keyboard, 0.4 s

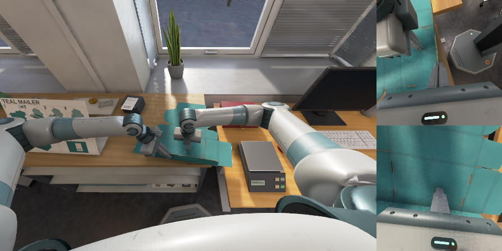R -1 666 350, 0 100 0, 99 0 -14, 0. L -101 629 296, 42 91 -5, -15 1 -99, 3. Base. Head -9 52. Camera 681, 0 79 61, 100 0 0

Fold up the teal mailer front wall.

R> d20 r54 w8 k2 q8 j8 z15 L> x3
